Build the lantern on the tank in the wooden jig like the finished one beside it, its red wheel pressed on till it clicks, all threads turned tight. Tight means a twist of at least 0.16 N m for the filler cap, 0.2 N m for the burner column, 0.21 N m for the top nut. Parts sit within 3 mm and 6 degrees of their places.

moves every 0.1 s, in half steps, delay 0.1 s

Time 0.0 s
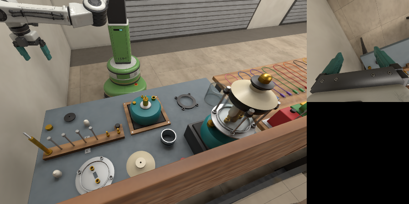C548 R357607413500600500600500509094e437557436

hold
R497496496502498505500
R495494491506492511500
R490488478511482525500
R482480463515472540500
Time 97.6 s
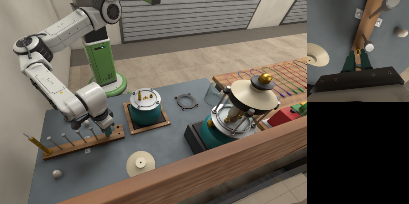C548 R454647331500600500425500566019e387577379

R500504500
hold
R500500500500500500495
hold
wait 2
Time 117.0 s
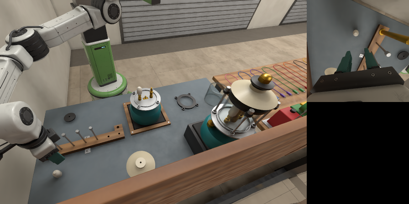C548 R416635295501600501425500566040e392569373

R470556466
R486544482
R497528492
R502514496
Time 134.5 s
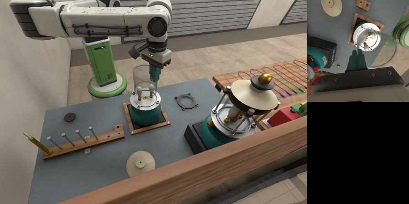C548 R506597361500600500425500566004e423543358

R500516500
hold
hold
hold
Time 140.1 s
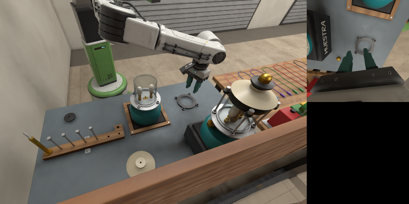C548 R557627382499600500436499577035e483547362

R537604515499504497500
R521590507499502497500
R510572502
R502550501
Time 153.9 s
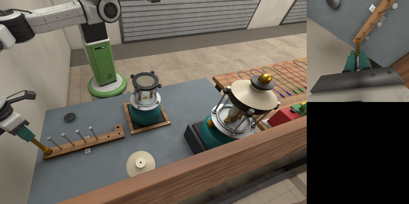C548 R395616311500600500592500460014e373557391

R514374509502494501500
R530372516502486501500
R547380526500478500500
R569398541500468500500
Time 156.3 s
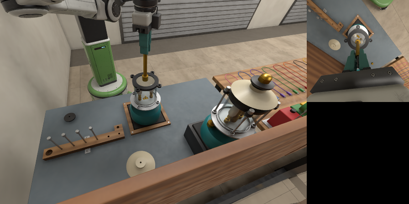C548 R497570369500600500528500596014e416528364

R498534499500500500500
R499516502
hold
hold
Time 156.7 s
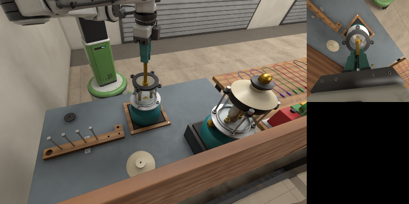C548 R496577369500600500528500596014e415532363

hold
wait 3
R500512500
R498528499
R498546499
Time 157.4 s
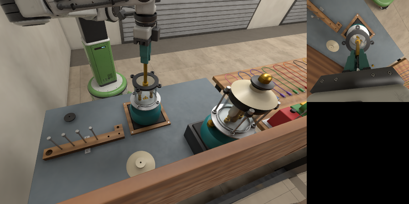C548 R496579369500600500528500596014e415534362

R500554500
R500554500
R500546500
R500534500
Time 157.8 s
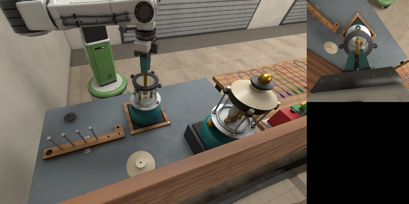C548 R496590369500600500528500596014e415540361

R500526500
R499522502
R500518500
R500510500
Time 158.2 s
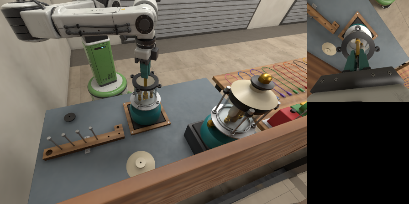C548 R496596369500600500528500596014e414544361

hold
hold
R498500499500546500500
R499500497500592500500
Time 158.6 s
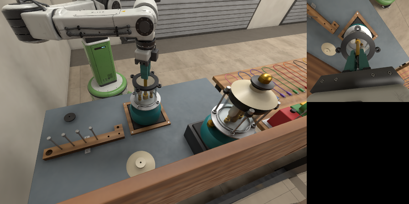C548 R496596369500600500539500592014e414543361

R499502497500614500500
R499502497500616500500
R498500499500618500500
R498500499500618500500
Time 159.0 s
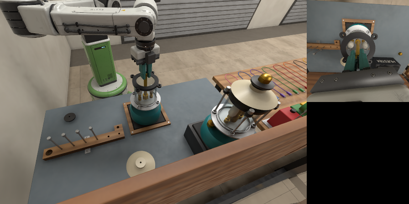C548 R496596369500600500594500534014e414539362

R498500499500616500500
R498500499500616500500
R498500499500618500500
R498500499500618500500e502464510
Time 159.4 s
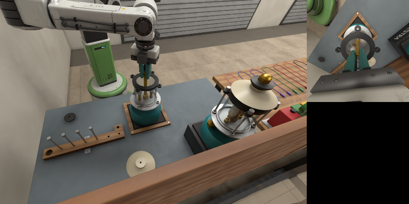C548 R496596369500600500588500453014e414534363

R498500499499616502500
R498500499499616502500
R498500499499618502500
R498502499499618502500e506474507
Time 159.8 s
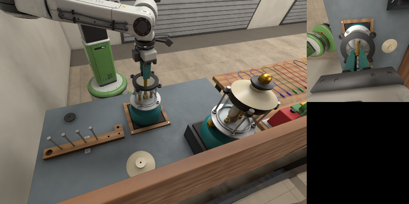C548 R496596369500600500535500406014e414528364

R498502499499616502500e502496501
R498502499499616502500
R500500500499618502500e504502497
R500500500499618502500e502506496
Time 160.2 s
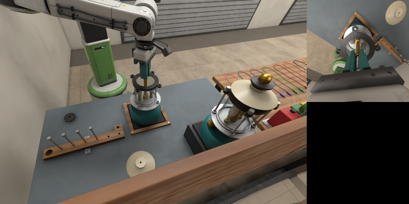C548 R496596369500600500444500417014e414525365

R500500500499616502500
R498500499500616500500e500502500
R498500499500616500500
R500500500500616500500e502496501
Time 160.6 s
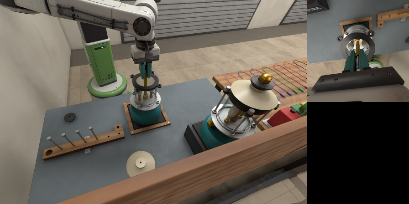C548 R496596369500600500403500476014e414525365

R500500500500616500500e504508497
R501500498500616500500
R501500498500616500500e501490503
R499500497500616500500e500502500
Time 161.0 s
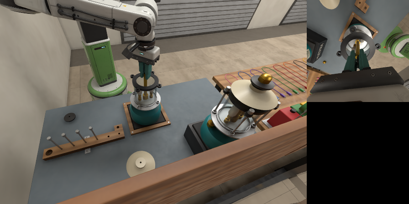C548 R496596369500600500423500564014e415524365

R499502497500616500500
R499502497500608500510
R501502498500570500500
R500502500500528500500
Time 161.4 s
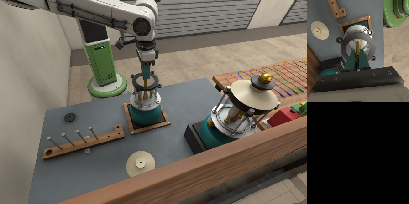C548 R496596369500600500483500599014e415522366

hold
hold
R500498500
hold
hold
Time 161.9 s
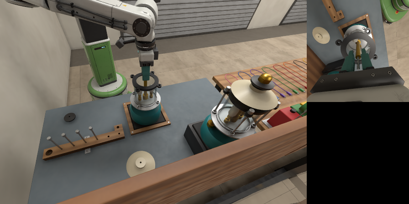C548 R496596369500600500485500599024e415521366

hold
R500500500500452500500e497522492
R499500502500406500500
R500500500500384500500
R499498502500384500500
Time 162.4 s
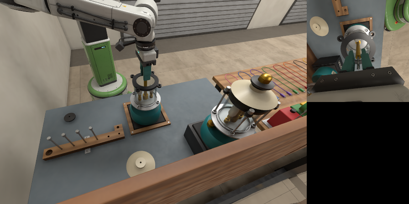C548 R496596369500600500445500584024e414527365

R500500500500382500500
R500500500500382500500
R500500500500382500500
R497498501500382500500
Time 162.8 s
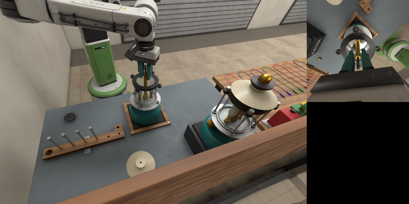C548 R496596369500600501401500514024e414533363

R497498501500384500500e499534493
R500500500500384500500
R500500500500382500500
R500500500500382500500
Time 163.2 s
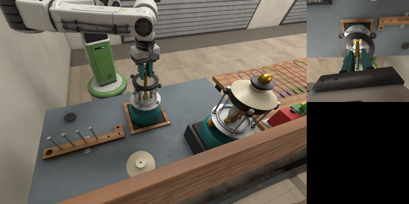C548 R496596369500600500424500436024e414539362

R500498500500382500500
R500500500500382500500
R500500500500382500500
R500500500500384500500
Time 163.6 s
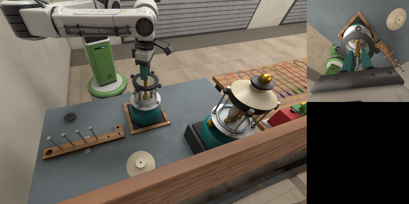C548 R496596369499600500498500400024e414543361

R500498500500384500500
R500498500500382500500
R500500500500382500500
R500500500500382500500
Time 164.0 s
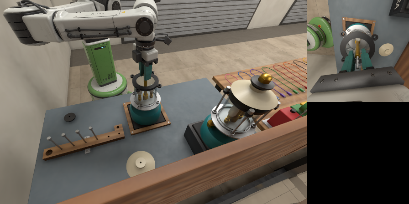C548 R496596369500600499574500432024e415547360

R500500500500382500500
R500498500500382500500
R500498500500382500500
R502498501500384500500e502490501
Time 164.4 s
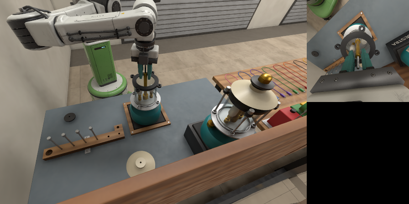C548 R496596369500600500600500500024e415549360

R502500501500384500500
R500500500500382500500
R500500500500382500500
R500498500499390502476
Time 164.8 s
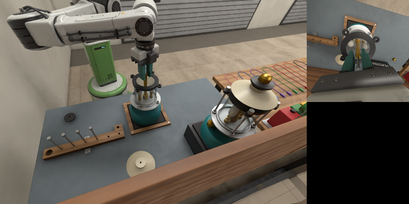C548 R496596369501600500558499581024e415550360

R499498502499430502500
R500500500500472500500
hold
R500500500
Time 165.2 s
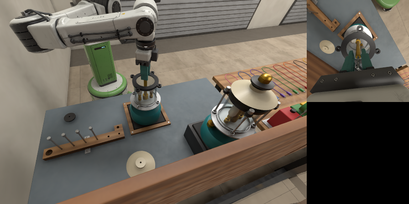C548 R496596369500600500519500598022e415551360

hold
hold
hold
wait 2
R498500499500548500500
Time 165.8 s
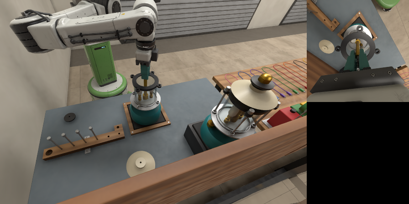C548 R496596369500600500519500598014e415551360

R498500499500594500500
R499500497500616500500
R499500497500620500500
R498500499500620500500
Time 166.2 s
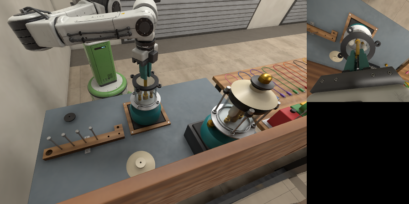C548 R496596369501600500566500575014e415549360

R498500499500620500500
R498500499500620500500
R498500499500620500500
R498500499500618500500
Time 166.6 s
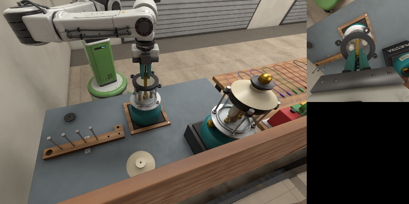C548 R496596369500600500600500500014e414545361

R498500499500618500500
R498500499500620500500
R500500500500620500500
R500500500500620500500
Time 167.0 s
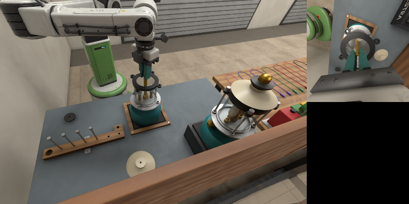C548 R496596369500600500558500419014e414539362

R498500499500620500500
R498500499500620500500
R500500500500618500500
R500500500499618502500
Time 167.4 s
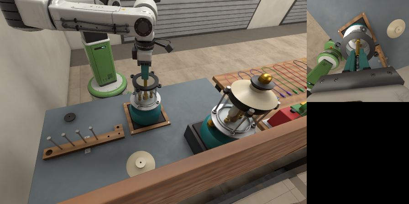C548 R496596369500600500477500403014e414534363

R500500500499620502500
R500500500500620500500
R501500498500618500500
R501500498499618502500
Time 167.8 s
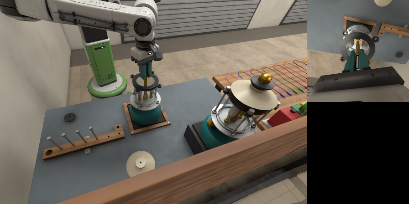C548 R496596369500600500412500453014e414527365

R501500498499618502500
R501500498500620500500
R499500497500620500500e508470511
R499500497499616502500e502496501
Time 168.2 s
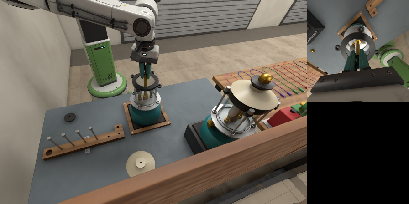C548 R496596369500600501406500535014e415520367

R499500497499614502500e503500499
R501500498500616500500
R499500497500612500510
R499500497500576500500
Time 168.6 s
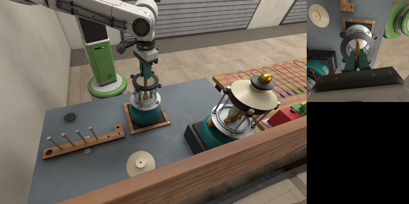C548 R496596369500600500453500588014e416519367

R498500499499532502500
R498500499499508502500
hold
hold
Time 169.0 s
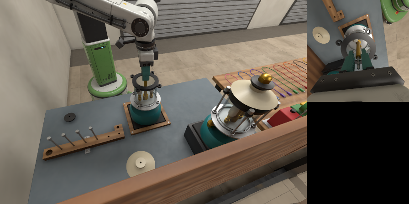C548 R496596369500600500485500599024e416516368

R502498501500452500500
R502498501500406500500
R500500500500384500500
R497500501500384500500
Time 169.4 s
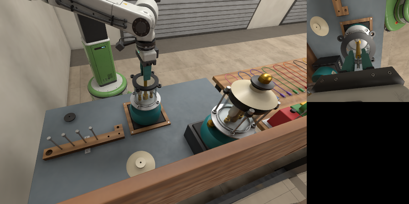C548 R496596369500600500445500584024e416520367

R499500502500382500500
R499500502500382500500e495542487
R500500500500382500500
R500500500500384500500
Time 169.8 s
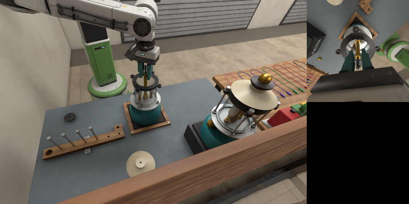C548 R496596369500600500401500514024e414528364

R500498500500382500500
R500500500500382500500
R498500499500382500500
R500500500500384500500
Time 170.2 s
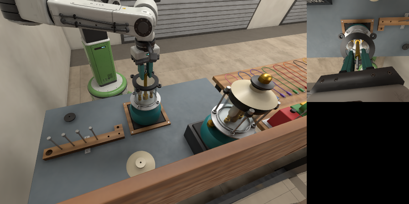C548 R496596369500600500424500435024e414534363

R500498500500384500500
R500498500500382500500
R498500499500382500500
R500500500500382500500
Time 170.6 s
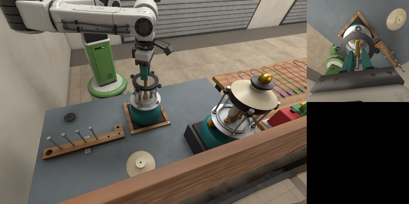C548 R496596369500600500498500400024e414539362

R500500500500382500500
R500500500500382500500
R500500500500384500500
R502500501500384500500
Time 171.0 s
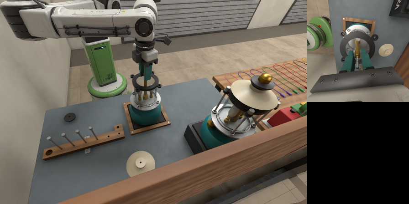C548 R496596369500600500574500433024e414544361

R500498500500382500500
R500498500500382500500
R500500500500382500500e504522497
R500500500500382500500
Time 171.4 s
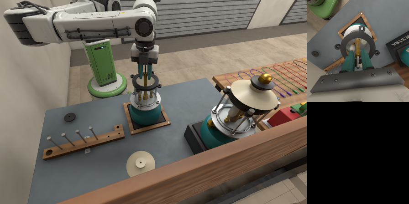C548 R496596369500600500600500500024e414546360

R502500501500382500500
R502498501500384500500
R502500501500384500500
R500500500500390500476
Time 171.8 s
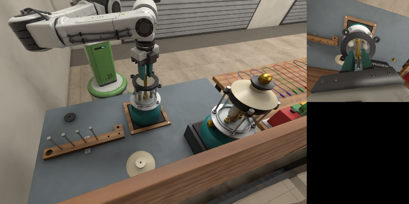C548 R496596369500600500558499581024e415551360

R499500502500428500500
hold
hold
hold
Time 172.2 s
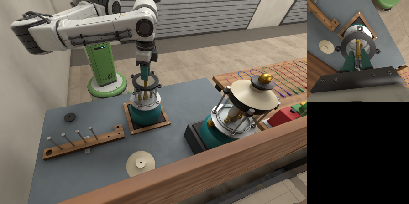C548 R496596369500600501519499598015e415552360

hold
hold
hold
R499498497500546500500
R499500497500594500500
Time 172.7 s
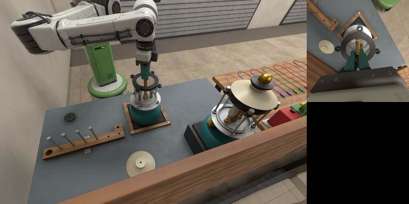C548 R496596369500600501531499595014e415552360

R498500499499616502500
R498500499499618502500e500490500
R498500499500618500500
R498500499500618500500
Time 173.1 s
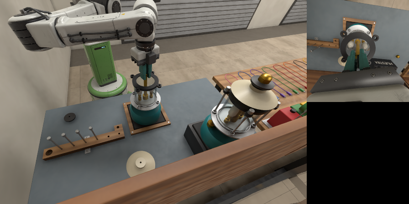C548 R496597369500600500591500541014e415549360

R498500499500618500500
R498500499500618500500
R498500499500618500500
R500500500500618500500
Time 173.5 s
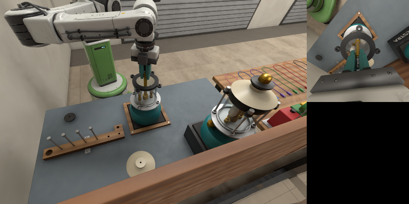C548 R496597369500600500591500459014e414546361

R500500500500618500500
R500500500500618500500
R498500499500618500500
R498500499500618500500
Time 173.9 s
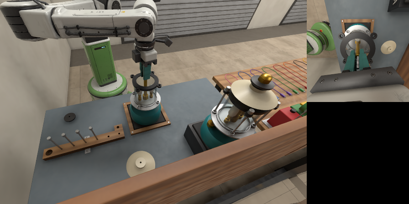C548 R496597369500600500529500404014e414541361

R500500500500618500500
R500500500499618502500
R500500500499618502500
R500500500500618500500
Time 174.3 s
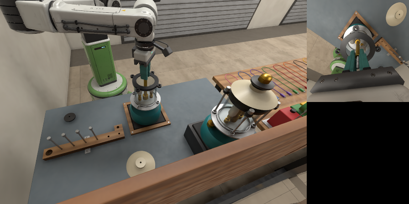C548 R496597369500600500447500415014e414536362

R501500498500618500500
R501498498500618500500
R501498498500618500500
R501500498500618500500
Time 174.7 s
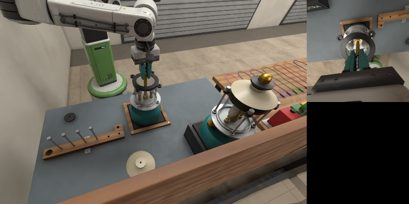C548 R496597369500600500401500483014e414530364

R501500498500618500500e503474508
R501500498500618500500
R501500498500618500500
R499500497500618500500
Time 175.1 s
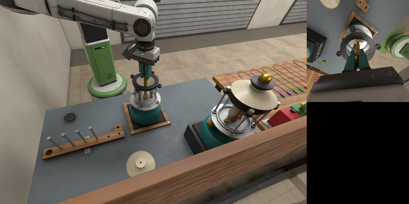C548 R496597369500600500422500563014e415524366

R499500497502618501500
R499500497502610501510
R499500497499570502500
R499498497499528502500
